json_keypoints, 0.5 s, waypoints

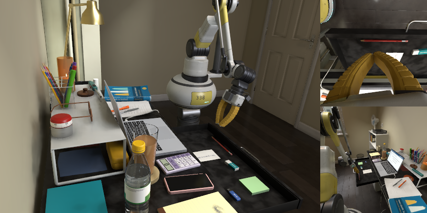R 560 -127 90, 2 -36 -93, 98 19 -6, 0. Camera 1458 -774 590, -87 33 -37, 33 94 5
{"arm": {"points": [558.1, -83.3, 201.9, 550.2, -128.7, 90.7, 569.8, -124.9, 89.5]}}

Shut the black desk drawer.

{"arm": {"points": [603.0, -9.8, 133.5, 592.6, -58.7, 23.9, 612.6, -58.8, 23.9]}}
